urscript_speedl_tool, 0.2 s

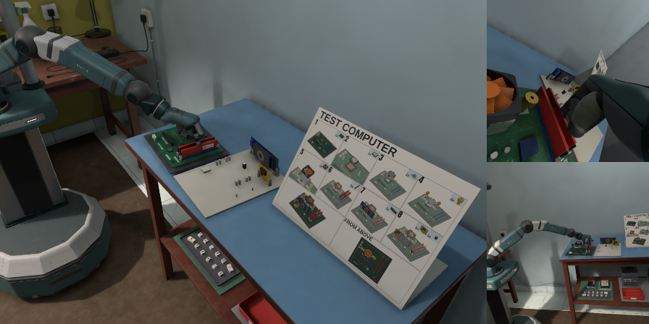R -147 668 1015, 33 94 -10, 90 -34 -27, 0, tips 21 44 80, 17 47 124, 6 44 74. Base. Camera 735, 0 59 81, 100 0 0

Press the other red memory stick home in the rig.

speedl(in_tool([0.001, -0.014, 0.040, 0.00, 0.00, 0.00]), a=5)
rq_move(255)
set_thumb([0.000, 0.000, 0.000])
set_index([0.001, 0.009, 0.004])
set_middle([0.000, 0.000, 0.000])
set_base([0.000, 0.000, 0.00])
